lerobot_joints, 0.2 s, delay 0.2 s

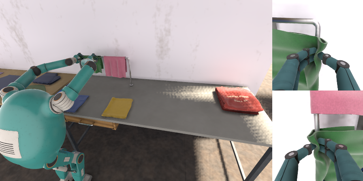R joints 132 46 -108 77 26 -50 -76, 807 -94 1146, 99 0 -14, -14 0 -99, 2, tips 0 -11 144, 12 8 146, -12 8 146. L joints 113 42 -74 74 -162 59 81, 809 75 1148, 99 2 -15, 15 0 99, 2, tips 0 8 143, 12 -10 146, -12 -11 146. Torso joints 414. Base. Camera -526 -918 1683, 80 24 -55, 25 -97 -6
{"right_j1.pos": 131.8, "right_j2.pos": 45.7, "right_j3.pos": -107.5, "right_j4.pos": 77.2, "right_j5.pos": 26.4, "right_j6.pos": -49.7, "right_j7.pos": -76.4, "right_grip.pos": 2, "right_thumb_x.pos": 0.0, "right_thumb_y.pos": -11.3, "right_thumb_z.pos": 143.9, "right_index_x.pos": 11.5, "right_index_y.pos": 8.1, "right_index_z.pos": 146.0, "right_middle_x.pos": -11.5, "right_middle_y.pos": 7.9, "right_middle_z.pos": 145.9, "left_j1.pos": 113.4, "left_j2.pos": 42.4, "left_j3.pos": -73.5, "left_j4.pos": 74.1, "left_j5.pos": -161.9, "left_j6.pos": 58.9, "left_j7.pos": 80.5, "left_grip.pos": 1, "left_thumb_x.pos": 0.0, "left_thumb_y.pos": 8.2, "left_thumb_z.pos": 142.9, "left_index_x.pos": 11.5, "left_index_y.pos": -10.2, "left_index_z.pos": 145.7, "left_middle_x.pos": -11.5, "left_middle_y.pos": -10.7, "left_middle_z.pos": 146.2, "t1.pos": 414.3, "forward.pos": 0.0, "left.pos": 0.0, "turn_left.pos": 0.0}

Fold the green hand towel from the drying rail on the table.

{"right_j1.pos": 136.8, "right_j2.pos": 46.9, "right_j3.pos": -109.1, "right_j4.pos": 77.9, "right_j5.pos": 36.7, "right_j6.pos": -48.4, "right_j7.pos": -82.4, "right_grip.pos": 0, "right_thumb_x.pos": 0.0, "right_thumb_y.pos": -2.9, "right_thumb_z.pos": 140.4, "right_index_x.pos": 11.5, "right_index_y.pos": -0.5, "right_index_z.pos": 142.6, "right_middle_x.pos": -11.5, "right_middle_y.pos": -0.4, "right_middle_z.pos": 142.7, "left_j1.pos": 116.8, "left_j2.pos": 43.4, "left_j3.pos": -72.2, "left_j4.pos": 74.5, "left_j5.pos": -153.1, "left_j6.pos": 61.5, "left_j7.pos": 74.4, "left_grip.pos": 0, "left_thumb_x.pos": 0.0, "left_thumb_y.pos": 1.6, "left_thumb_z.pos": 139.9, "left_index_x.pos": 11.5, "left_index_y.pos": -2.4, "left_index_z.pos": 142.0, "left_middle_x.pos": -11.5, "left_middle_y.pos": -1.1, "left_middle_z.pos": 141.9, "t1.pos": 413.6, "forward.pos": 0.0, "left.pos": 0.0, "turn_left.pos": 0.0}
